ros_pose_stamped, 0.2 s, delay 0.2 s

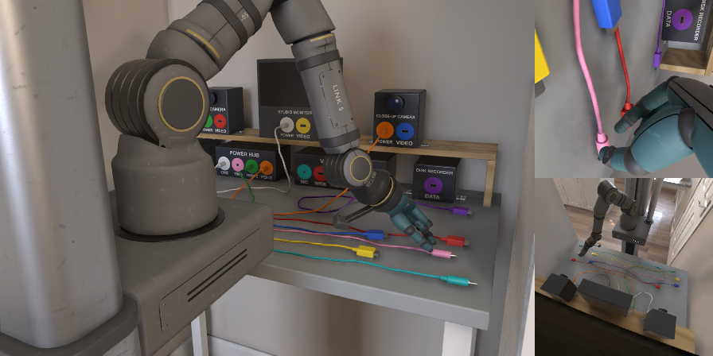R 399 -289 23, -3 -68 -73, 100 0 -4, 10, tips 13 24 104, 13 55 105, 5 37 62. Base. Camera -379 -392 363, 84 46 -28, 47 -88 -3
pose: {position: {x: 0.3990, y: -0.2893, z: 0.0230}, orientation: {x: 0.654, y: 0.661, z: -0.273, w: 0.247}}
gripper: {position: 0.0098}
thumb: {thumb_x: 0.0130, thumb_y: 0.0237, thumb_z: 0.1044}
index: {index_x: 0.0127, index_y: 0.0550, index_z: 0.1049}
middle: {middle_x: 0.0053, middle_y: 0.0371, middle_z: 0.0618}
base: {forward: 0.0000, left: 0.0000, turn_left: 0.000}

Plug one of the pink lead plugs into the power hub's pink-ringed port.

pose: {position: {x: 0.3986, y: -0.2911, z: 0.0120}, orientation: {x: 0.654, y: 0.661, z: -0.272, w: 0.247}}
thumb: {thumb_x: 0.0127, thumb_y: 0.0235, thumb_z: 0.1044}
index: {index_x: 0.0126, index_y: 0.0549, index_z: 0.1049}
middle: {middle_x: 0.0053, middle_y: 0.0373, middle_z: 0.0612}
